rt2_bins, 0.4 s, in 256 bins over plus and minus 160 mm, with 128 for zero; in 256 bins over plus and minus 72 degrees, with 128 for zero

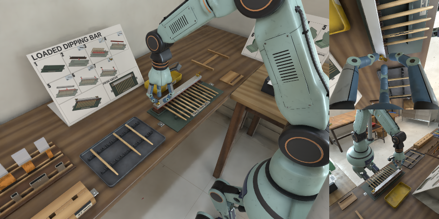R 463 -52 79, 0 0 -100, -65 76 -1, 27, tips 0 -21 147, 18 11 147, -18 11 146. Base. Camera 85 504 634, 39 -62 -68, -84 -55 2

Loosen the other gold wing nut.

0 124 101 144 128 128 65 207 128 128 128 128 128 128 128 128 128 128 128 128
